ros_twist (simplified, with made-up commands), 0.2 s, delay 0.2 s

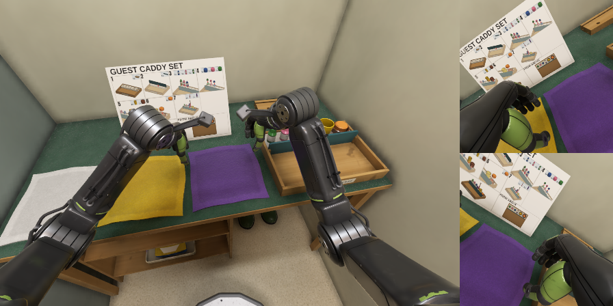R 537 -68 168, -2 14 -99, 98 22 1, 42, tips 15 18 124, 21 75 125, 4 75 125, -12 76 122, -28 78 109. L 492 129 162, 2 -13 -99, -98 -22 1, 46, tips 15 -16 124, 21 -77 125, 4 -77 125, -12 -78 122, -28 -80 109. Base. Head 0 48. Camera 102 0 601, 67 0 -75, 0 -100 0

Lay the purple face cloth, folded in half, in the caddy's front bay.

right_twist: {linear: {x: 0.016, y: -0.007, z: -0.125}, angular: {x: 0.00, y: -0.04, z: -0.04}}
right_gripper: {position: 0.056}
right_thumb: {thumb_x: 0.000, thumb_y: 0.000, thumb_z: 0.000}
right_index: {index_x: 0.000, index_y: 0.000, index_z: 0.000}
right_middle: {middle_x: 0.000, middle_y: 0.000, middle_z: 0.000}
right_ring: {ring_x: 0.000, ring_y: 0.000, ring_z: 0.000}
right_little: {little_x: 0.000, little_y: 0.000, little_z: 0.000}
left_twist: {linear: {x: 0.019, y: -0.009, z: -0.120}, angular: {x: -0.01, y: -0.04, z: -0.05}}
left_gripper: {position: 0.056}
left_thumb: {thumb_x: 0.000, thumb_y: 0.000, thumb_z: 0.000}
left_index: {index_x: 0.000, index_y: 0.000, index_z: 0.000}
left_middle: {middle_x: 0.000, middle_y: 0.000, middle_z: 0.000}
left_ring: {ring_x: 0.000, ring_y: 0.000, ring_z: 0.000}
left_little: {little_x: 0.000, little_y: 0.000, little_z: 0.000}
cmd_vel: {linear: {x: 0.000, y: 0.000}, angular: {z: 0.00}}
head: {pan: 0.00, tilt: 0.00}
